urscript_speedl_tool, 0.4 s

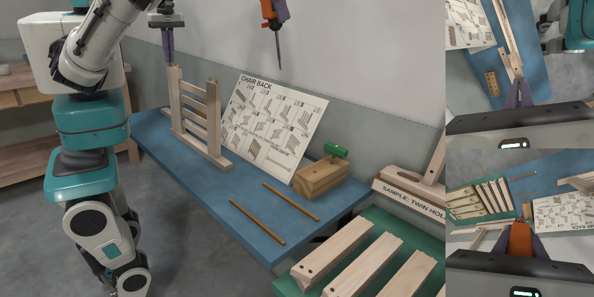R 118 44 667, 43 90 3, -26 8 96, 42. L -213 237 1159, 0 100 0, -89 0 -46, 6. Base. Camera 563, 0 49 87, 100 -1 0

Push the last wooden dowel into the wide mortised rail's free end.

speedl(in_tool([0.000, 0.000, 0.000, 0.00, 0.00, 0.00]), a=5) # right
rq_move(192) # right
speedl(in_tool([0.000, -0.001, 0.011, 0.00, 0.00, 0.00]), a=5) # left
rq_move(255) # left
set_base([0.000, 0.000, 0.000])
